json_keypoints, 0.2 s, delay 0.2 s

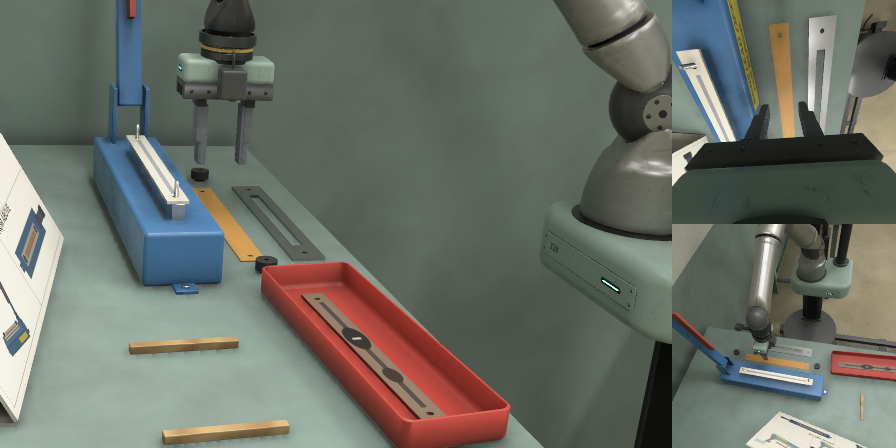R 598 -96 81, 0 0 -100, -100 0 0, 41. Camera 916 1164 422, -34 -89 -31, -94 33 9
{"arm": {"points": [598.0, -95.3, 200.9, 628.5, -95.5, 80.9, 567.6, -95.6, 80.9]}}

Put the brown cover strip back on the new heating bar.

{"arm": {"points": [597.5, -94.9, 154.4, 628.0, -94.8, 34.4, 567.1, -95.5, 34.4]}}
